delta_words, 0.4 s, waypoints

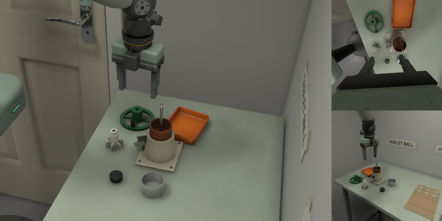R -45 604 856, 0 100 0, 93 0 -36, 72. Camera 806, 2 62 79, 100 -4 0

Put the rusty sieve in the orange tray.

R right 56 down 23 near 12 tipaway 0
